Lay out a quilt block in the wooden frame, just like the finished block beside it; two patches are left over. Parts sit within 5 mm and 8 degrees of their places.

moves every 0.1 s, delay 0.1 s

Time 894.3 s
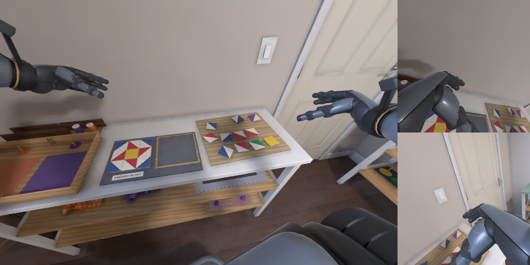C543 R580554338448556564573490568096t517487622i529606624m506607625r482607621e603595232 L428545350577558525541484410096t517513622i529394624m506393625r482393621e386573251

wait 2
Rr501490501
Rr504458495
Rr505437468
Rr504447448
Rr501475453
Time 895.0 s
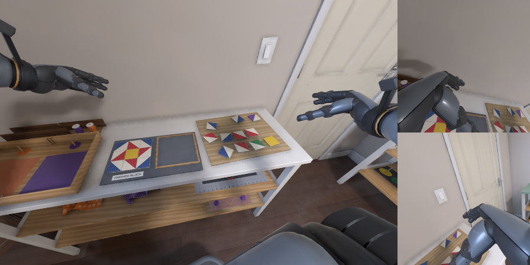C543 R580554338448556564573490568096t517487622i529606624m506607625r486565615e603595232 L428545350577558525541484410096t517513622i529394624m506393625r482393621e386573251

hold
hold
Rr500500497
R497500499498498504500t500506502i499494501m500494500
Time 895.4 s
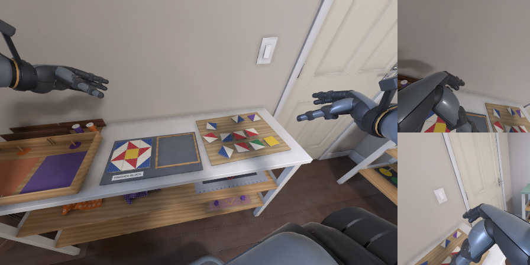C543 R580554338448556564573490568096t517487622i529606624m506607625r487540568e603595232 L428545350577558525541484410096t517513622i529394624m506393625r482393621e386573251

R493500498495495509500t500508501i499492501
R489500497491492514500t500510503i500495502r500500499
R486499495488490518500t500502500i500499500r500501500
R484497493487488521500t500502500i500498500r500500501
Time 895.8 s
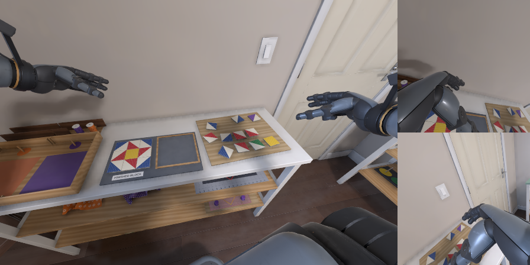C543 R577554337437554556568504573089t517495624i528599625m506601625r487540567e605594234 L428545350577558525541484410096t517513622i529394624m506393625r482393621e386573251

R483496492485486522500t500514502i499492501m500493501r500500499
R483495491484486522500t501529502i499489501m500486500r500500497
R484494490484487522500t501536499i499486500m500482499
R485494491483488522500t500487497i501512497m500502499r500500501
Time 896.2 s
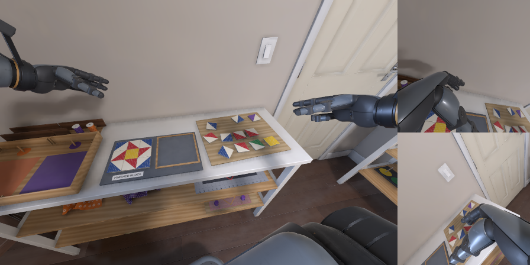C543 R569552333413538531546541579067t517508627i527589628m506595625r487540566e609591241 L428545350577558525541484410096t517513622i529394624m506393625r482393621e386573251

R486495492482489522500t499477497i501514496
R487496494482490522500t499477498i501514497m500509500
R488497495481491522500t500490498i500502498m500504500
R490497497480492522500m500501500
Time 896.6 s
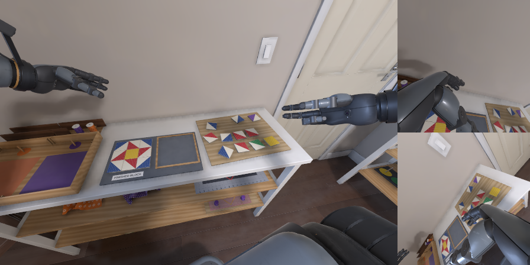C543 R562549329401511509514571569080t517500624i528597625m506596624r487540566e610591246 L428545350577558525541484410096t517513622i529394624m506393625r482393621e386573251

R491498499480493521500i500499500
R492499500480494521500t500499500
R492500502479495521500
R493501504478496520500
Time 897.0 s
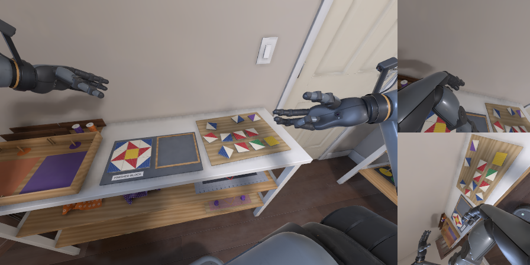C543 R558547327402479500481588543083t517497623i528596625m506596624r487540566e609593249 L428545350577558525541484410096t517513622i529394624m506393625r482393621e386573251

R493502506477496520500
R494503507477496520500
R494504508477497520500
R495504509477498519500
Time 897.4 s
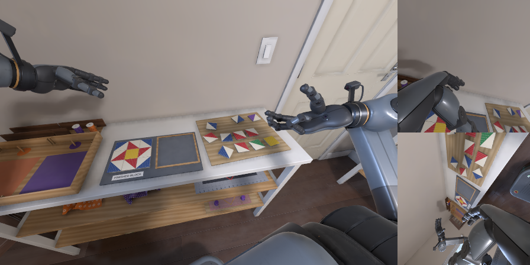C543 R555547330413450506451587510083t517497623i528596625m506596624r487540566e607596249 L428545350577558525541484410096t517513622i529394624m506393625r482393621e386573251

R495504510477499519500e493507494
R496505512476499519500
R497505513476499519500
R497505514476500519500
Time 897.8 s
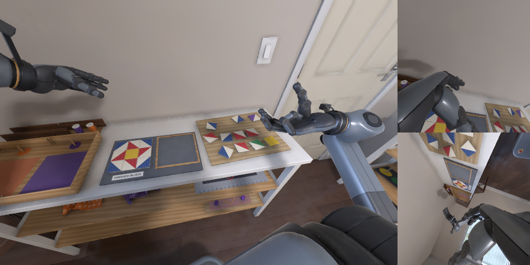C543 R553548335431433526428566481083t517497623i528596625m506596624r487540566e603600247 L428545350577558525541484410096t517513622i529394624m506393625r482393621e386573251

R498506514476500519500
R499506515476501518500
R499506516476501518500
R500507517476501519500
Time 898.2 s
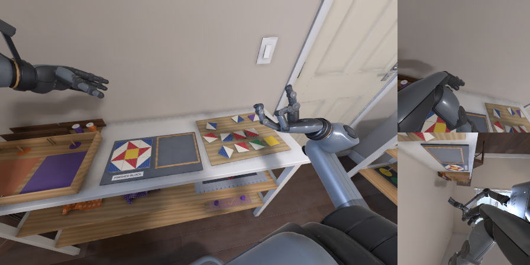C543 R553551343451430552413532462083t517497623i528596625m506596624r487540566e599604244 L428545350577558525541484410096t517513622i529394624m506393625r482393621e386573251

R501508517476502519500
R502509518476503518500
R503509518476503518500
R503511519476503518500
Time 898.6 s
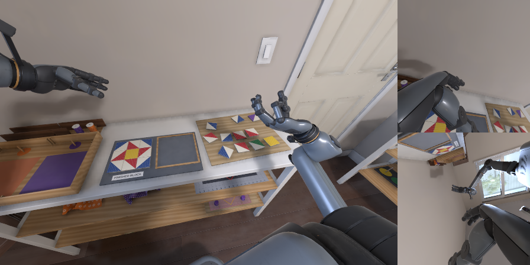C543 R554555351472442577409491461083t517497623i528596625m506597624r487540566e594607241 L428545350577558525541484410096t517513622i529394624m506393625r482393621e386573251

R503512520476503518500
R504514520475504517500
R503515519475504517500
R503518518475505516500
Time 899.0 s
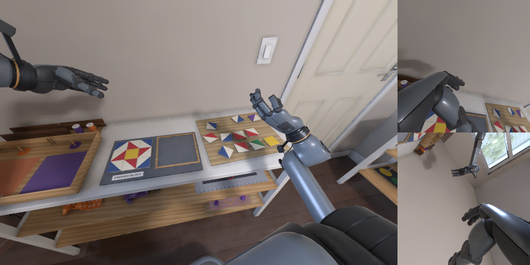C543 R556561361489470595415454475083t517497623i528596625m506597624r487540566e592609238 L428545350577558525541484410096t517513622i529394624m506393625r482393621e386573251

R502520518474505516500
R501522517474505515500
R500524516474506515500
R500527514474506514500
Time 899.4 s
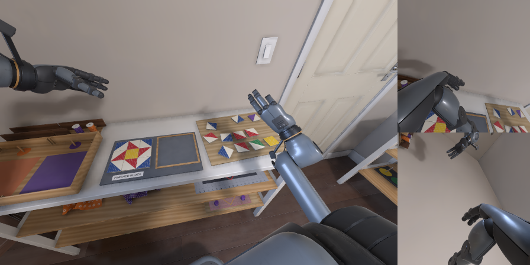C543 R558571369499507600428430504083t517497623i528596625m506597624r487540566e592608238 L428545350577558525541484410096t517513622i529394624m506393625r482393621e386573251

R500529512473507513500
R499531509473507513500
R498532506473508512500e507497511
R498534503472508511500e506497512
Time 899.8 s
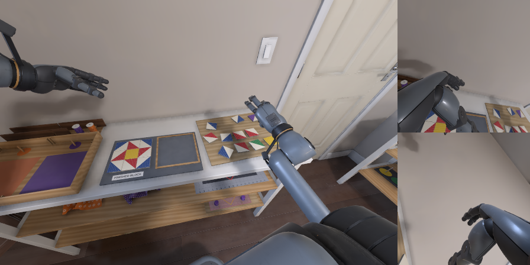C543 R558586373504546589446426540083t517497623i528596625m506597624r487540566e595607241 L428545350577558525541484410096t517513622i529394624m506393625r482393621e386573251

R499534499472508511500e507496513
R499535495472509510500e507496513
R499534492472509509500
R499530489474509507500
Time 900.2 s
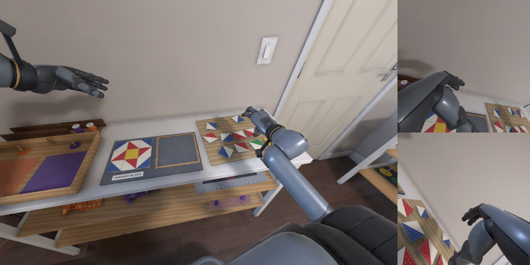C543 R557602372503579562465443574083t517497623i528596625m506597624r487540566e598605247 L428545350577558525541484410096t517513622i529394624m506393625r482393621e386573251

R499527487477508505500
R500519488483506503500
R500513491488504502500
R500506495493502501500
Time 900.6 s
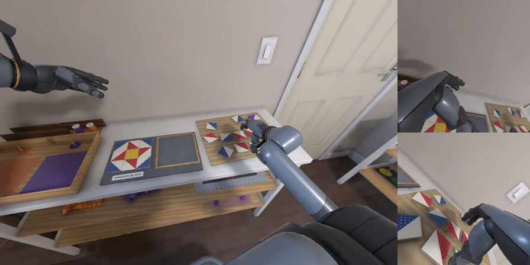C543 R556614365501595532479469593083t517497623i528596625m506597624r487540566e600604252 L428545350577558525541484410096t517513622i529394624m506393625r482393621e386573251

hold
hold
hold
hold
R495505500494500501500t500506500i500495500m500495500
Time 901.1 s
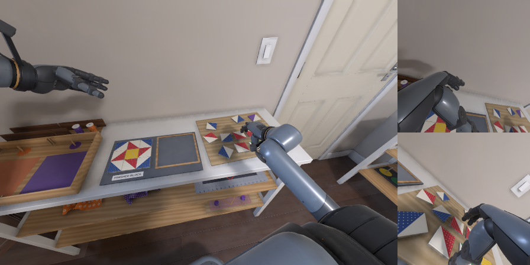C543 R556616364501596526481474595083t517497623i528596625m506597624r487540566e600604253 L428545350577558525541484410096t517513622i529394624m506393625r482393621e386573251

R491511499488501501500
R490512498486501500500m500495500
R491512498487500500500i500499500m500499500
R493514498490500501500t500506500i500497500m500497500r500500499
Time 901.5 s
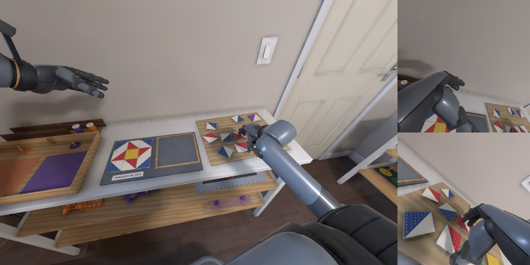C543 R553620363501599512481488598073t517502624i528592625m506592624r487540566e601603259 L428545350577558525541484410096t517513622i529394624m506393625r482393621e386573251

R494515498492500501500t500502500i500499500m500499500r500500501
R497512499t500505500i500497500m500497500r500500499
R499507500t500498500i500499500m500499500r500500501
hold
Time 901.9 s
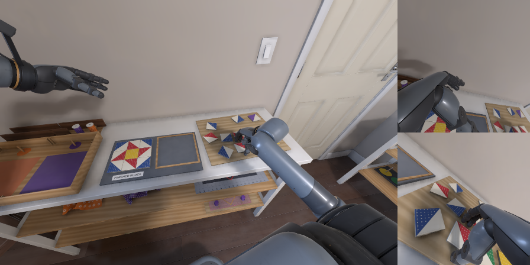C543 R551626362500600500481499598068t517505623i527590625m506590624r487540567e600603264 L428545350577558525541484410096t517513622i529394624m506393625r482393621e386573251

hold
hold
Rt500505500i500495500m500495500
R501503500
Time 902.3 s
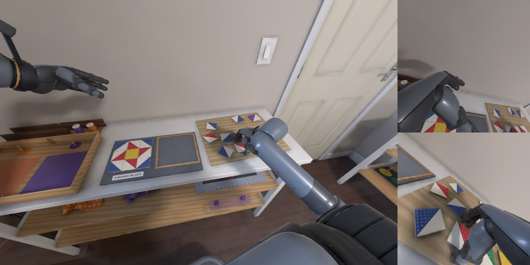C543 R551626362500600500481500598067t517505623i527589625m506589624r487540567e600603264 L428545350577558525541484410096t517513622i529394624m506393625r482393621e386573251

Ri500495500m500495500
Rt500506500i500495500m500495500
Ri500495500m500495500
Ri500495500m500495500
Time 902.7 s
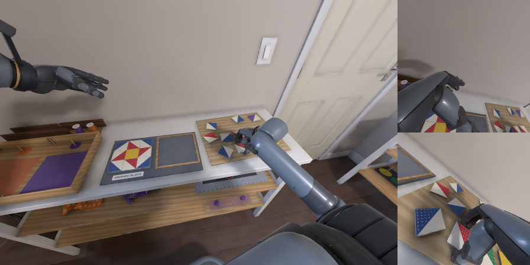C543 R551626362500600500481500598061t517506623i527583625m506583624r487540567e600603264 L428545351577558525541484410096t517513622i529394624m506393625r482393621e386573252

Ri500495500m500495500
Rt500506500i500495500m500495500
Rt500502500i500495500m500495500
Rt500504500i500499500m500499500
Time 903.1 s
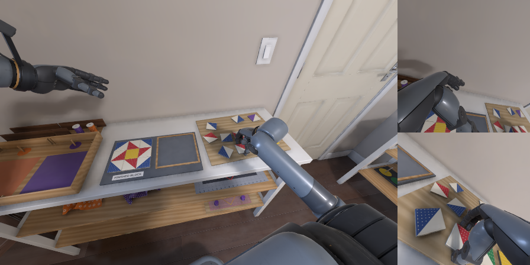C543 R551626362500600500481500598054t517506623i526577625m506577625r487540567e600603264 L428545351577558525541484410096t517513622i529394624m506393625r482393621e386573252

Rt501509500i500499499m500499499r500500498
Rr500500497
Rt501511500i500498499m500498499
Ri500497500m500498500r500500497
R500501501t500510500r500500497
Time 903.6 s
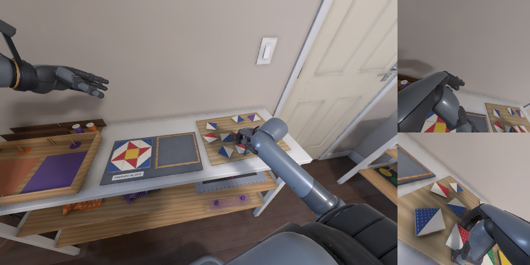C543 R551626362500600500481500598053t517507623i526576624m506577624r487540564e600603264 L428545351577558525541484410096t517513622i529394624m506393625r482393621e386573252

R499493501m500498500r500500497
R497484502501499500500i500497500m500497500r500500497
R491476505503493500500i500496500m500496499r500500497
R485473508505487500500r500501498
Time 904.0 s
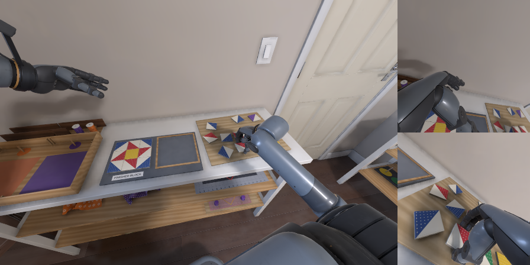C543 R550623362500600500481500598050t516510623i526577624m506577625r487540561e600603265 L428545350577558525541484410096t517513622i529394624m506393625r482393621e386573251

R480476510507485500500r500501498
R477482511509484499500
R476488511510484499500
R476492510510484500500
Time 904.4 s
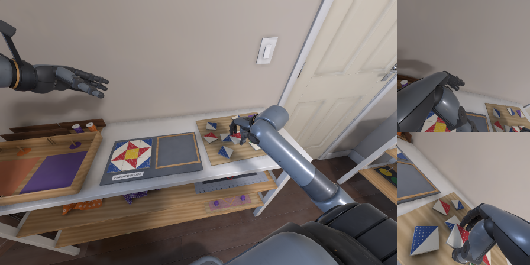C543 R542613367500600510460491591049t516510623i526576625m506576624r487541558e601600272 L428545350577558525541484410096t517513622i529394624m506393625r482393621e386573251

R476495509511484500500
R476497508511485499500
R476498507509484499500t501507500i500495500m500496500r500501500
R474499507508483498500
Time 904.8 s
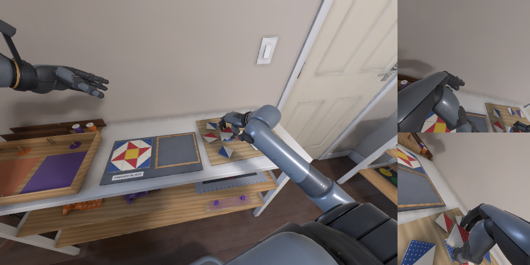C543 R531610371496597525439478577048t516511623i526575625m506576624r487541558e600600276 L428545350577558525541484410096t517513622i529394624m506393625r482393621e386573251

R473500506506483498500
R472499505504483497500
R471499503503482496500
R471499502501482496500
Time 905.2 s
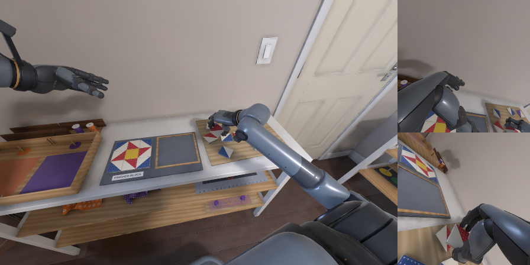C543 R520610374492595532421475556047t517511624i526574625m506575625r487542558e599597283 L428545350577558525541484410096t517513622i529394624m506393625r482393621e386573251

R471500500498482496500
R471500498496483494500e487490530
R473499496494484493500
R473499494493484493500
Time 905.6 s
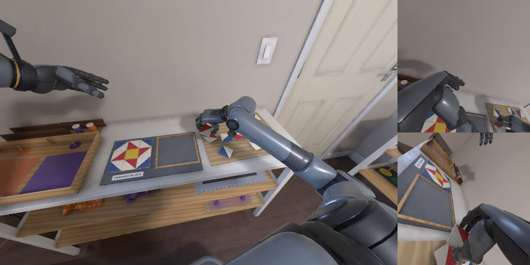C543 R507610374491596528407482533046t517511624i526574625m506574625r487542558e596592296 L428545350577558525541484410096t517513622i529394624m506393625r482393621e386573251

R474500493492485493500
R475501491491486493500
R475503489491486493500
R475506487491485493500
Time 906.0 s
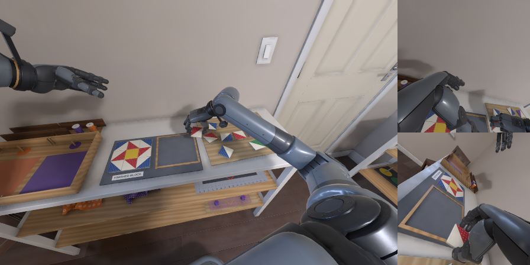C543 R496610371497599514401496511046t517512624i526574625m506574625r487542558e587587308 L428544350577558525541484410096t517513622i529394624m506393625r482393621e386573251

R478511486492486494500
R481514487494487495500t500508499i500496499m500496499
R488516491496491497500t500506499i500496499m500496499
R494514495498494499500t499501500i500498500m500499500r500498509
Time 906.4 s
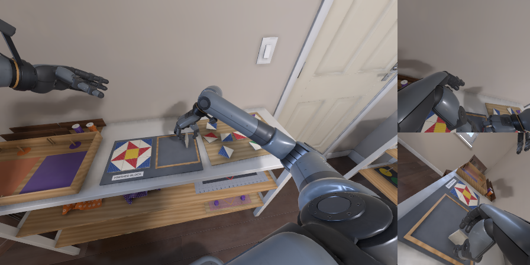C543 R487615365505600503401506490037t517518623i526570625m506572624r487542558e576585316 L428545350577558525541484410096t517513622i529394624m506393625r482393621e386573251

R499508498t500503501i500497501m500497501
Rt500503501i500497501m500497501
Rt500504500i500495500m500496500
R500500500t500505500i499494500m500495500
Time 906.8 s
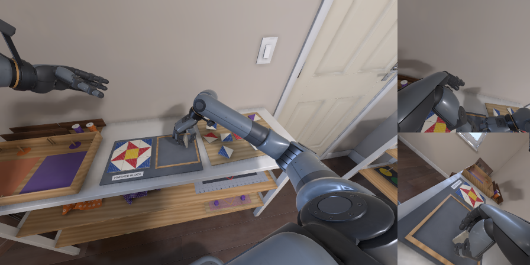C543 R485619363506600501401506484029t517522624i525567625m506568625r487540566e574586316 L428544350577558525541484410096t517513622i529394624m506393625r482393621e386573251

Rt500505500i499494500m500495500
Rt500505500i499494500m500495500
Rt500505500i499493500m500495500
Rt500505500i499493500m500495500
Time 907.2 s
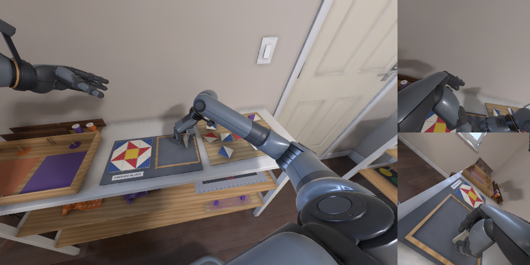C543 R485619363506600501401506484017t517527624i525560625m506562624r487540567e574586316 L428545350577558525541484410096t517513622i529394624m506393625r482393621e386573251

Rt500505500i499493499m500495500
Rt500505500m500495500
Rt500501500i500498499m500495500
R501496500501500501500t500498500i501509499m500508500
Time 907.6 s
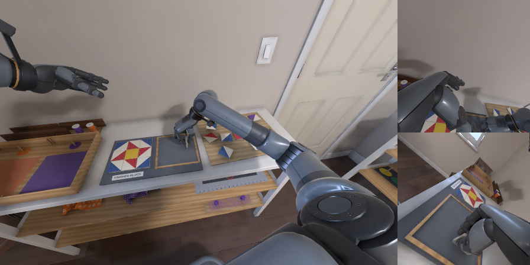C543 R485619363506600501401506484007t517532624i524553625m506556625r487540567e574586316 L428545350577558525541484410096t517513622i529394624m506393625r482393621e386573251

R502488502503500502500t500491499i502519499m500515500
R503484503506499505500t500484499i502524499m500518500
R504484502510499507500t500483500i502521500m500519500
R505486502512500508500t500482500i502517500m500518500
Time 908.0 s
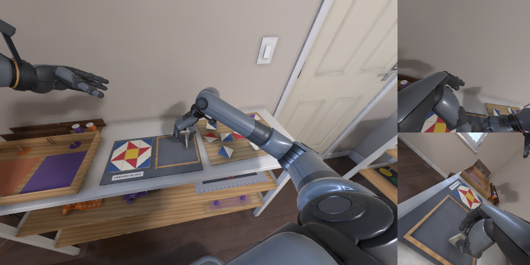C543 R486615364502600506401503484028t517525623i526570624m506568625r487540567e576586315 L428545350577558525541484410096t517513622i529394624m506393625r482393621e386573251

R505486502512500509500t500483500i501515501m500519500
R505486503510500508500t500483500i501514501m500517500
R504486504506500505500i501511500m500512500
R502489504503500502500
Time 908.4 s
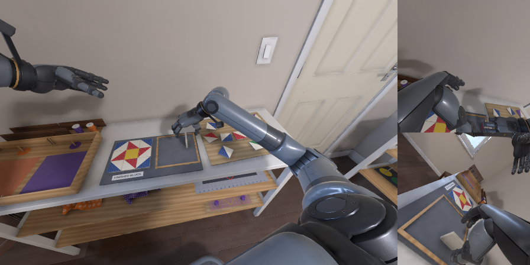C543 R487608366490597523402493484071t517503624i528591625m506591625r487540567e583587310 L428544350577558525541484410096t517513622i529394624m506393625r482393621e386573251

R501495502501500501500
hold
hold
hold
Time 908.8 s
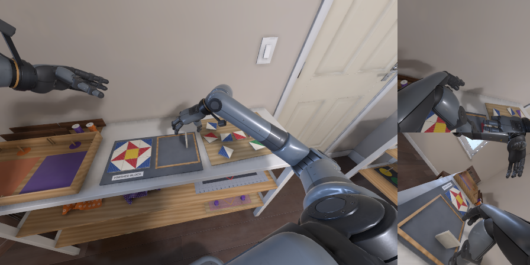C543 R488606367487596525402491483084t517497624i528597625m506597625r487540567e584587310 L428545350577558525541484410096t517513622i529394624m506393625r482393621e386573251

hold
hold
hold
hold
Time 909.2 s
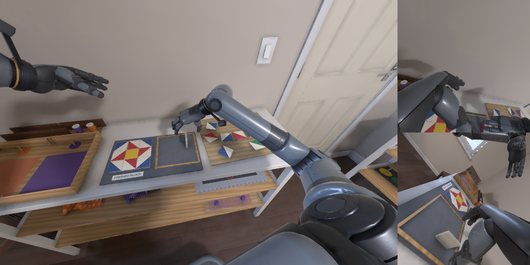C543 R488606367487596525402491483084t517497624i528597624m506597625r487540567e584587310 L428545350577558525541484410096t517513622i529394624m506393625r482393621e386573251

hold
hold
hold
hold
hold
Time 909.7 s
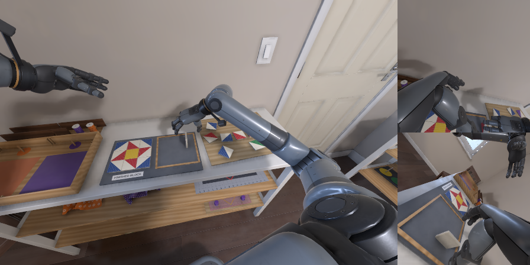C543 R488606367487596525402491483084t517497624i528597624m506597625r487540567e584587310 L428545350577558525541484410096t517513622i529394624m506393625r482393621e386573251

hold
hold
R502480505
R505463510
R504472508
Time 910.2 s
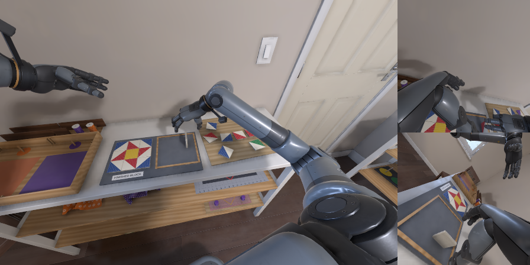C543 R488600369487596526402491483084t517497624i528597624m506597625r487540567e584586311 L428545350577558525541484410096t517513622i529394624m506393625r482393621e386573251

R501491502
hold
R500500500
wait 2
R499505499t500502500i500496500m500498500
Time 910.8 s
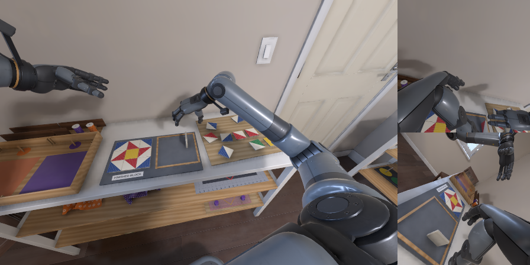C543 R489595370487596525402492483084t517497624i528597624m506597625r487540567e583583314 L428545350577558525541484410096t517513622i529394624m506393625r482393621e386573251

R497512499500500498500t500508500i499491500m500492500
R496519498500501497500t500512500i499487500m500488500
R494524498500502496500t500511500i499487500m500488500
R494527497500502496500t500511500i499487500m500488500
